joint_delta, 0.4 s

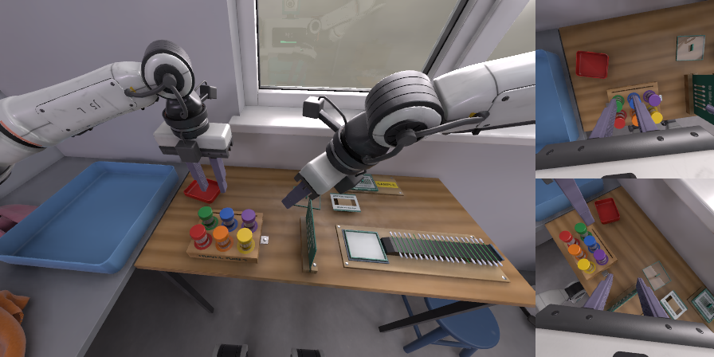R joints 129 34 -120 123 -81 49 40, 425 -53 172, 30 30 -91, 70 -71 0, 55. L joints 90 38 -75 106 -90 102 65, 451 153 165, 9 -1 -100, -5 -100 0, 38. Torso joints 277. Base. Camera 152 4 489, 72 3 -70, 5 -100 0

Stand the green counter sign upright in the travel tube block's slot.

R501641480433569560271504 L531356472475515489623500 B500500500
